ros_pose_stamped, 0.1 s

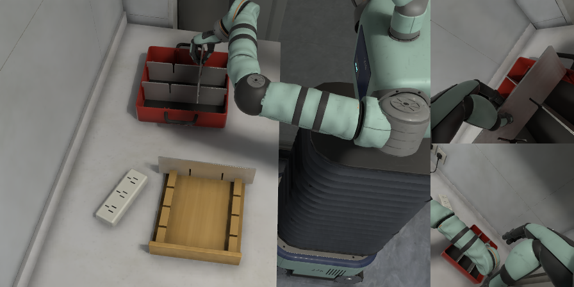R 349 -66 483, 0 0 -100, 100 0 0, 81, tips 13 -10 103, 18 89 104, 3 90 105. L 538 -111 144, 5 12 -99, -100 6 -5, 0, tips 12 -33 104, 20 -45 105, 5 -43 105. Base. Camera 462 786 964, 0 -59 -81, -99 -10 7
right_pose: {position: {x: 0.3493, y: -0.0661, z: 0.4825}, orientation: {x: -0.707, y: -0.707, z: 0.001, w: 0.001}}
right_gripper: {position: 0.0806}
right_thumb: {thumb_x: 0.0126, thumb_y: -0.0103, thumb_z: 0.1033}
right_index: {index_x: 0.0178, index_y: 0.0890, index_z: 0.1043}
right_middle: {middle_x: 0.0034, middle_y: 0.0896, middle_z: 0.1053}
left_pose: {position: {x: 0.5381, y: -0.1114, z: 0.1436}, orientation: {x: -0.686, y: 0.724, z: 0.026, w: 0.061}}
left_gripper: {position: 0.0000}
left_thumb: {thumb_x: 0.0123, thumb_y: -0.0332, thumb_z: 0.1043}
left_index: {index_x: 0.0196, index_y: -0.0452, index_z: 0.1047}
left_middle: {middle_x: 0.0049, middle_y: -0.0435, middle_z: 0.1055}
base: {forward: 0.0000, left: 0.0000, turn_left: 0.000}

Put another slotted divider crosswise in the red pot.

right_pose: {position: {x: 0.3492, y: -0.0658, z: 0.4826}, orientation: {x: -0.707, y: -0.707, z: 0.001, w: 0.001}}
left_pose: {position: {x: 0.5379, y: -0.1113, z: 0.1326}, orientation: {x: -0.686, y: 0.725, z: 0.024, w: 0.060}}
left_thumb: {thumb_x: 0.0123, thumb_y: -0.0441, thumb_z: 0.1005}
left_index: {index_x: 0.0188, index_y: -0.0413, index_z: 0.1031}
left_middle: {middle_x: 0.0045, middle_y: -0.0369, middle_z: 0.1018}
base: {forward: -0.0001, left: 0.0000, turn_left: 0.000}
